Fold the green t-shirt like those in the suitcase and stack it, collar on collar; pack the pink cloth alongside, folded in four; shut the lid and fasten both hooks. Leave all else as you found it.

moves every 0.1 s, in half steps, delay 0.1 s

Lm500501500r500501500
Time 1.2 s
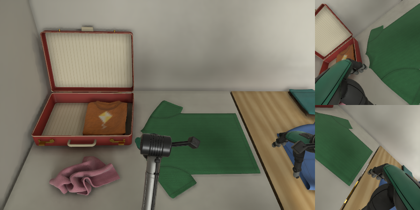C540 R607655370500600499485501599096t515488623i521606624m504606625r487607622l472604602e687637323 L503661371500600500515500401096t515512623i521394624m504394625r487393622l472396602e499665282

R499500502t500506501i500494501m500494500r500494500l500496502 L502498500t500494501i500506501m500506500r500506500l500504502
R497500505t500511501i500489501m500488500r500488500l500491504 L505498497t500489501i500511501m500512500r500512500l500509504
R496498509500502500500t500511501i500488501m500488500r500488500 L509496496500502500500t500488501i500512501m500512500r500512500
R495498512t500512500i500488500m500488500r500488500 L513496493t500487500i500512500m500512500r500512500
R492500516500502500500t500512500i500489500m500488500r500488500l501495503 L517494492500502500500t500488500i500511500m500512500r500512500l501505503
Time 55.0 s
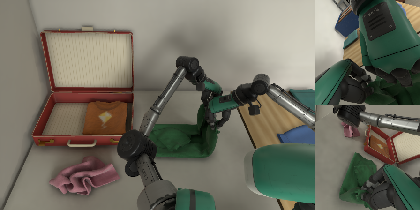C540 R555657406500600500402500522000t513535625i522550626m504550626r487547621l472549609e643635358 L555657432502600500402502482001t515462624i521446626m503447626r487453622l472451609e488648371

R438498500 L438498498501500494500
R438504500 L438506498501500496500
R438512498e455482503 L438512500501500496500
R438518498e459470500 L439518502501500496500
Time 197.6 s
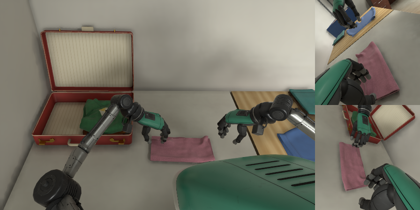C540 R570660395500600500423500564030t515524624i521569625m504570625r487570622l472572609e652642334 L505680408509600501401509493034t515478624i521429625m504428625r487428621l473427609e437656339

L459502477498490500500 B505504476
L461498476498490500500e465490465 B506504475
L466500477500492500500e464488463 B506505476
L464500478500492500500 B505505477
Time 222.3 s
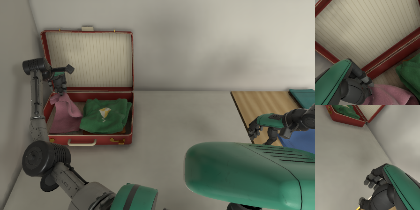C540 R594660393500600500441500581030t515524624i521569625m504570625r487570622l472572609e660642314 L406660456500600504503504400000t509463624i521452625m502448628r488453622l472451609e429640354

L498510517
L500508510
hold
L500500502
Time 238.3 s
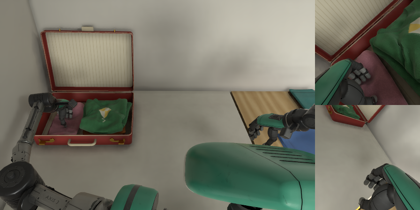C540 R594660392500600500441500581030t515524624i521569625m504570625r487570622l472572609e660642314 L408689441500600499497499400041t515482625i521426625m504426625r488427622l472424609e418642335

Lt500495500i500505500m500505500r500505500l500505500
Lt500495500i500505500m500505500r500505500l500505500
Lt500494500i500505500m500505500r500505500l500505500
Lt500494500i500505500m500505500r500505500l500505500
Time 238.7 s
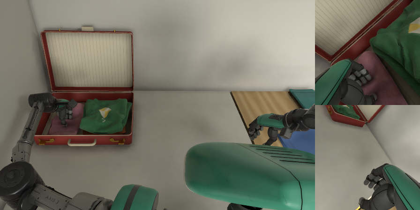C540 R594660392500600500441500581030t515524624i521569625m504570625r487570622l472572609e660642314 L408689441500600499497499400032t515478625i521431625m504431625r488433622l472430609e418642335

Lt500494500i500505500m500505500r500505500l500506500
Lt500493500i500506500m500505500r500505500l500506500
Lt500493500i500506500m500505500r500505500l500506500
Lt500492499i500506500m500505500r500506500l501506500
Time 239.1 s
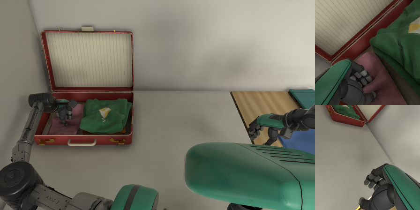C540 R594660392500600500441500581030t515524624i521569625m504570625r487570622l472572609e660642314 L408689441500600499497499400022t515473625i521436626m504436625r488439622l472437609e418642335

Lt500492499i500507499m500505500r500506500l501506500
Lt500496499i500508499m500506500r500506500l500506500
Li500508499m500506499r500506499l500506500
Li500502499m500507499r500506499l500506500
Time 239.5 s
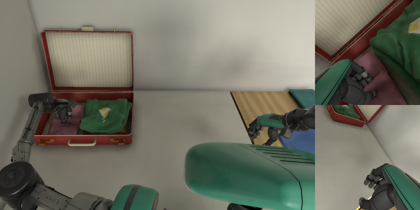C540 R594660392500600500441500581030t515524624i521569625m504570625r487570622l472572609e660642314 L408689441500600499497499400015t515471625i521440626m504440626r488445622l473444610e418642335

Lm500507499r500506499l500505500
Lt501488497i500507498m500503498r500502500l500500499
Lt502474491i499515495m501506496
Lt505461483i499522492m501509495
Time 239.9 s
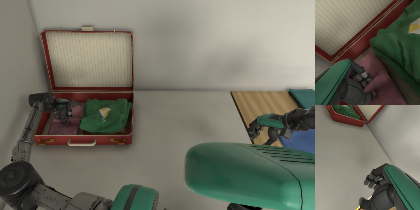C540 R594660392500600500441500581030t515524624i521569625m504570625r487570622l472572609e660642314 L408689441500600499497499400014t515471625i521442626m503444626r487451622l472450609e418642335

Lt505459480i499522490m501511495
hold
Lt505462481i500522490m501511495r500501500l500501501
Lr500502500
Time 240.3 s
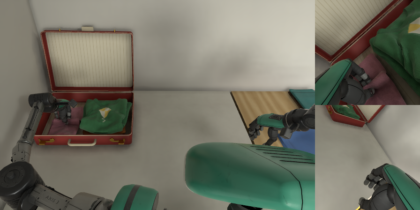C540 R594660392500600500441500581030t515524624i521569625m504570625r487570622l472572609e660642314 L408689441500600499497499400005t516465624i519445625m504445625r487450622l472448609e418642335

Li500523490m501512495l500502500
Lt504461480r500503499
hold
Li499524489m500512494l500501500
hold
Lt504460479m500512494
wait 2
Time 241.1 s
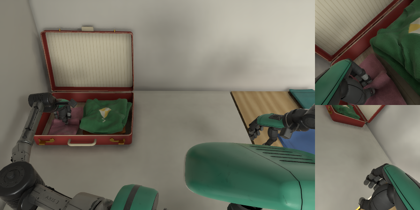C540 R594660392500600500441500581030t515524624i521569625m504570625r487570622l472572609e660642314 L408689441500600499497499400005t516466625i521446626m504446626r487452622l472451609e418642335

Lm501512494
hold
Lt504459479
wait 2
Li498524489
hold
Lm501513494
hold
Lm500513494
hold
Li498524488
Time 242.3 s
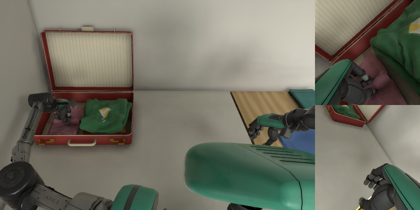C540 R594660392500600500441500581030t515524624i521569625m504570625r487570622l472572609e660642314 L408689441500600499497499400004t517466625i521447626m505447626r487452622l472451609e418642335

Lt504458478
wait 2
L500502498
L500494498
L500482500500500500500
